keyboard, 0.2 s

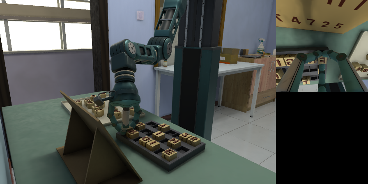R -47 289 604, -7 99 12, -20 -13 97, 21, tips 0 -10 152, 8 5 151, -32 19 153. Base. Camera 332, 0 27 96, 100 -1 0

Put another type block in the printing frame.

> z16 thumb 0 -12 1 index 10 6 2 middle -23 13 4
